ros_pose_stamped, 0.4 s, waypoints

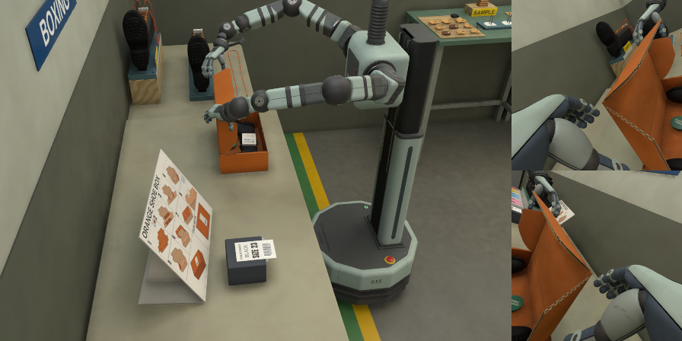R 637 -192 1022, -4 43 -90, 74 61 26, 70, tips 13 -2 104, 18 81 106, 4 81 105, -11 81 102. L 638 199 1023, -4 -43 -90, -75 61 -25, 71, tips 12 3 105, 18 -81 106, 3 -81 106, -11 -82 102. Base. Camera 667 1693 1890, -8 -81 -58, -99 11 -1
right_pose: {position: {x: 0.6370, y: -0.1917, z: 1.0221}, orientation: {x: -0.394, y: -0.892, z: -0.196, w: 0.107}}
right_gripper: {position: 0.0704}
right_thumb: {thumb_x: 0.0127, thumb_y: -0.0021, thumb_z: 0.1043}
right_index: {index_x: 0.0180, index_y: 0.0806, index_z: 0.1056}
right_middle: {middle_x: 0.0037, middle_y: 0.0811, middle_z: 0.1054}
right_ring: {ring_x: -0.0106, ring_y: 0.0810, ring_z: 0.1022}
left_pose: {position: {x: 0.6381, y: 0.1990, z: 1.0227}, orientation: {x: 0.396, y: -0.892, z: 0.190, w: 0.109}}
left_gripper: {position: 0.0706}
left_thumb: {thumb_x: 0.0124, thumb_y: 0.0025, thumb_z: 0.1048}
left_index: {index_x: 0.0179, index_y: -0.0807, index_z: 0.1056}
left_middle: {middle_x: 0.0034, middle_y: -0.0807, middle_z: 0.1056}
left_ring: {ring_x: -0.0107, ring_y: -0.0817, ring_z: 0.1021}
base: {forward: 0.0000, left: 0.0000, turn_left: 0.000}

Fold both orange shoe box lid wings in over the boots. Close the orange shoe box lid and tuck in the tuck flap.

right_pose: {position: {x: 0.6378, y: -0.1709, z: 1.0152}, orientation: {x: -0.390, y: -0.893, z: -0.195, w: 0.109}}
right_gripper: {position: 0.0709}
right_thumb: {thumb_x: 0.0128, thumb_y: -0.0027, thumb_z: 0.1044}
right_index: {index_x: 0.0179, index_y: 0.0806, index_z: 0.1056}
right_middle: {middle_x: 0.0037, middle_y: 0.0813, middle_z: 0.1054}
right_ring: {ring_x: -0.0105, ring_y: 0.0812, ring_z: 0.1022}
left_pose: {position: {x: 0.6390, y: 0.1786, z: 1.0157}, orientation: {x: 0.393, y: -0.893, z: 0.189, w: 0.110}}
left_gripper: {position: 0.0701}
left_thumb: {thumb_x: 0.0122, thumb_y: 0.0025, thumb_z: 0.1048}
left_index: {index_x: 0.0179, index_y: -0.0804, index_z: 0.1053}
left_middle: {middle_x: 0.0033, middle_y: -0.0806, middle_z: 0.1057}
left_ring: {ring_x: -0.0106, ring_y: -0.0816, ring_z: 0.1020}
base: {forward: 0.0000, left: 0.0001, turn_left: 0.000}
